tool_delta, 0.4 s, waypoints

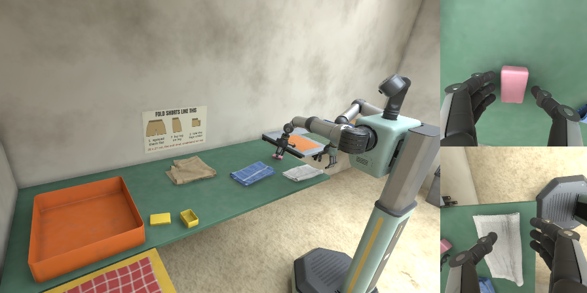R 774 737 1443, -9 98 15, 52 18 -84, 57, tips 0 -38 145, 23 37 147, 0 37 147, -23 36 147. L 509 797 1654, -15 99 6, -46 -1 -89, 62, tips 0 40 145, 23 -40 146, 0 -40 147, -23 -40 147. Base. Camera 830, 3 42 91, 100 -7 0

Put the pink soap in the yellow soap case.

R500500500500500500501t500500500i500500500m500501500r500500500 L502500510500500500499t500501500i500501500m500501500r500501500 B500500500
